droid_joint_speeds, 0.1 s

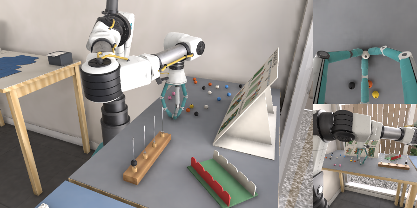R joints 68 75 -59 134 -95 96 132, 347 -254 813, 0 1 -100, -26 97 1, 13, tips 0 -11 199, 12 7 199, -11 6 199. Torso joints 236. Base. Camera 421 -1143 1283, -15 89 -43, 99 16 0

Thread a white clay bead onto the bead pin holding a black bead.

[0.02, -0.02, 0.01, 0.02, 0.02, 0.02, 0.03, 1.00, 0.000, 0.000, 0.000, -0.004, -0.010, -0.005, 0.000, 0.000, 0.000, 0.000, 0.000, 0.000, 0.00]
